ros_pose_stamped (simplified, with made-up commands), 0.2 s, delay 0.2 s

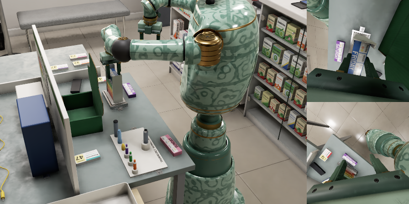R 323 -193 231, 1 0 -100, -99 11 -1, 70. L 472 -13 146, -1 1 -100, 87 49 0, 39. Base. Camera 81 1521 1023, 11 -83 -55, -99 -13 1
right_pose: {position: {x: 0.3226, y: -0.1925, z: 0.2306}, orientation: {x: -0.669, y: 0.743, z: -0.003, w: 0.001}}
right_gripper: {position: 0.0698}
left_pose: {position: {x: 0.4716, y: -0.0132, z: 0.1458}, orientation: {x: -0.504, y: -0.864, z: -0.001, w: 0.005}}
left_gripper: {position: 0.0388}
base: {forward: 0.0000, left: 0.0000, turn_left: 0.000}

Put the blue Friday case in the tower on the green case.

right_pose: {position: {x: 0.3221, y: -0.1927, z: 0.2308}, orientation: {x: -0.669, y: 0.743, z: -0.003, w: 0.001}}
left_pose: {position: {x: 0.4711, y: -0.0134, z: 0.1202}, orientation: {x: -0.503, y: -0.864, z: 0.000, w: 0.003}}
left_gripper: {position: 0.0003}
